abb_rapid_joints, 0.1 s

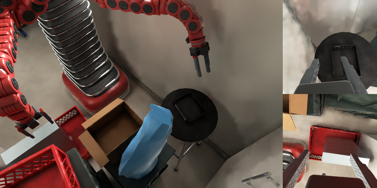R joints 94 33 -35 4 10 -37 -21, 521 -517 902, -1 1 -100, -1 -100 -1, 80. L joints -39 31 31 2 22 -23 -41, 826 190 908, 58 -16 -80, -26 -97 0, 42. Torso joints 583. Camera 1030 -434 1729, -35 35 -87, 71 71 0
T_ROB_R: MoveAbsJ [93.6,33.5,-34.7,3.9,10.3,-36.5,-20.6], vmax, fine, tool0;
T_ROB_R: g_MoveTo 80.0;
T_ROB_L: MoveAbsJ [-39.3,30.7,31.3,2.1,21.9,-23.4,-40.8], vmax, fine, tool0;
T_ROB_L: g_MoveTo 42.0;
Set_torso [583.4];

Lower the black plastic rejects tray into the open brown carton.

T_ROB_R: MoveAbsJ [93.4,33.4,-34.6,4.0,10.3,-36.7,-20.6], vmax, fine, tool0;
T_ROB_L: MoveAbsJ [-39.4,30.6,31.4,2.1,21.8,-23.4,-40.7], vmax, fine, tool0;
Set_torso [555.5];
